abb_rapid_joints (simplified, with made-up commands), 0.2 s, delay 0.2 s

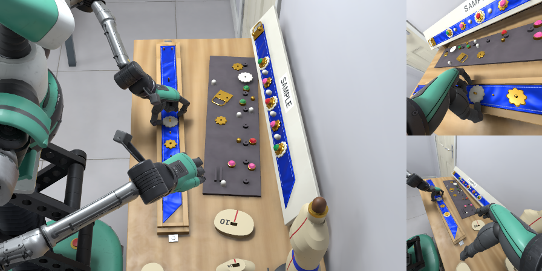R joints 74 97 -53 123 128 -61 -6, 391 -242 278, -21 37 -91, 80 60 6, 96, tips 15 -12 123, 21 106 124, 4 106 125, -13 107 122, -28 104 102. L joints 60 66 -84 136 20 -85 109, 401 200 20, 5 -9 -99, -86 -51 1, 32, tips 15 -15 109, 16 -79 108, 6 -45 63, -10 -43 56, -22 -42 51. Torso joints 207. Base. Camera 394 -1116 1305, 6 70 -71, 100 -6 2
T_ROB_R: MoveAbsJ [74.3,96.7,-53.2,123.4,127.9,-61.0,-6.4], v10, fine, tool0;
T_ROB_R: g_MoveTo 96.0;
T_ROB_R: Set_thumb [15.0,-12.1,123.1];
T_ROB_R: Set_index [21.1,105.7,124.2];
T_ROB_R: Set_middle [4.0,106.3,125.3];
T_ROB_R: Set_ring [-12.5,106.7,121.6];
T_ROB_R: Set_little [-28.1,104.4,102.2];
T_ROB_L: MoveAbsJ [59.8,66.3,-84.0,136.4,19.5,-85.3,109.1], v10, fine, tool0;
T_ROB_L: g_MoveTo 32.0;
T_ROB_L: Set_thumb [15.0,-15.3,109.1];
T_ROB_L: Set_index [15.7,-79.2,108.1];
T_ROB_L: Set_middle [6.3,-45.3,63.1];
T_ROB_L: Set_ring [-9.7,-42.8,56.4];
T_ROB_L: Set_little [-21.7,-41.9,51.4];
Set_torso [206.9];
Set_base [0.0,0.0,0.0];

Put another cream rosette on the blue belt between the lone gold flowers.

T_ROB_R: MoveAbsJ [74.4,96.7,-53.0,123.4,127.9,-61.1,-6.3], v10, fine, tool0;
T_ROB_R: Set_thumb [14.9,-12.0,123.1];
T_ROB_L: MoveAbsJ [65.1,68.7,-81.5,138.6,26.3,-87.9,109.1], v200, fine, tool0;
T_ROB_L: g_MoveTo 35.2;
T_ROB_L: Set_thumb [15.3,-13.1,109.3];
T_ROB_L: Set_index [15.7,-79.6,109.1];
T_ROB_L: Set_middle [6.3,-44.3,67.6];
T_ROB_L: Set_ring [-9.7,-40.8,58.9];
T_ROB_L: Set_little [-21.7,-40.4,53.8];
